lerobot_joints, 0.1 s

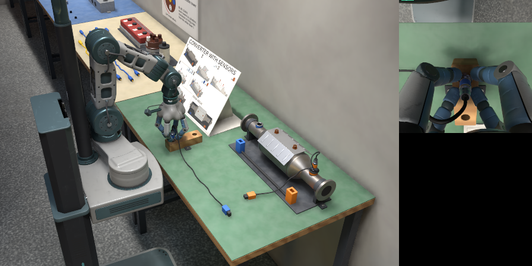R joints -102 99 -2 135 0 47 -47, 287 176 63, 0 0 -100, 65 76 0, 26, tips 0 -21 158, 24 0 157, 0 24 158, -24 0 158. Torso joints 577. Base. Camera -210 -1246 1118, 33 75 -57, 92 -40 0
{"j1.pos": -101.6, "j2.pos": 98.5, "j3.pos": -2.1, "j4.pos": 134.9, "j5.pos": 0.0, "j6.pos": 47.4, "j7.pos": -46.7, "grip.pos": 16, "thumb_x.pos": 0.0, "thumb_y.pos": -21.1, "thumb_z.pos": 158.0, "index_x.pos": 23.8, "index_y.pos": 0.0, "index_z.pos": 157.5, "middle_x.pos": 0.0, "middle_y.pos": 23.8, "middle_z.pos": 157.5, "ring_x.pos": -24.3, "ring_y.pos": 0.0, "ring_z.pos": 157.6, "t1.pos": 577.5, "forward.pos": 0.0, "left.pos": 0.0, "turn_left.pos": 0.0}

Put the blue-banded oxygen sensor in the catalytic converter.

{"j1.pos": -101.6, "j2.pos": 98.5, "j3.pos": -2.1, "j4.pos": 134.9, "j5.pos": 0.0, "j6.pos": 47.4, "j7.pos": -46.6, "grip.pos": 10, "thumb_x.pos": 0.0, "thumb_y.pos": -15.1, "thumb_z.pos": 157.5, "index_x.pos": 18.8, "index_y.pos": 0.0, "index_z.pos": 157.5, "middle_x.pos": 0.0, "middle_y.pos": 18.8, "middle_z.pos": 157.5, "ring_x.pos": -19.2, "ring_y.pos": 0.0, "ring_z.pos": 157.6, "t1.pos": 577.5, "forward.pos": 0.0, "left.pos": 0.0, "turn_left.pos": 0.0}
